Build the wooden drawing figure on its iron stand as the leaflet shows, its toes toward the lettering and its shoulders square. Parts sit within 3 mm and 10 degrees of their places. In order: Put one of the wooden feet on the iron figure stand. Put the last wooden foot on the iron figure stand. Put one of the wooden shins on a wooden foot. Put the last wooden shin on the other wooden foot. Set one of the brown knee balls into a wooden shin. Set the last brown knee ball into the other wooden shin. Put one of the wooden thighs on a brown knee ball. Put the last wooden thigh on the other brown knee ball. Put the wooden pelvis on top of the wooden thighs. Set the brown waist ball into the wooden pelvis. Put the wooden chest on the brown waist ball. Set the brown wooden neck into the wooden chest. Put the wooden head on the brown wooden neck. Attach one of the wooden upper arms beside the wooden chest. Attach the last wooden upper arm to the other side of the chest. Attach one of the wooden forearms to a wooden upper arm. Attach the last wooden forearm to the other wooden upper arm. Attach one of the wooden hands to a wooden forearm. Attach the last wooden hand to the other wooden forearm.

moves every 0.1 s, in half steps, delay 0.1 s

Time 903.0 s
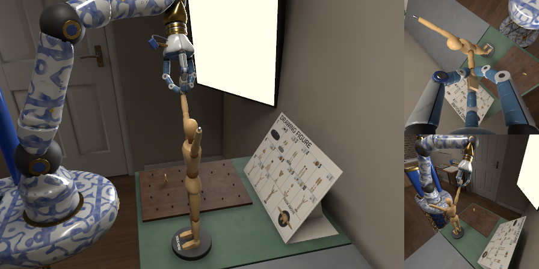C529 R485582465510585449474552581008t500489645i512506646m490506645e420534441

R501504496
hold
hold
hold
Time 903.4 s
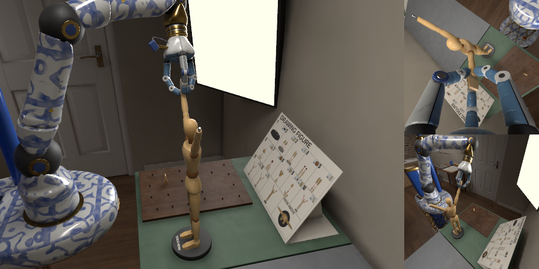C529 R485583464510585449474552581008t500489645i512506646m490506645e420534441

Rt500505498i492495496m507497497
Rt500501500i499500500m501500500
Rt500499500i501500500m499500500
Rt500499500i501501500m499501500
Rt500498499i502501499m498501499
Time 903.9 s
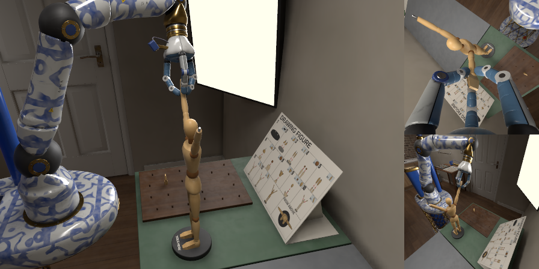C529 R485583464510585449474552581010t500488646i513507646m489507646e420534441

Rt500497499i502501499
Rt500490500i508504500m492505500
Rt500489501i508505501m491505501
Ri506504501
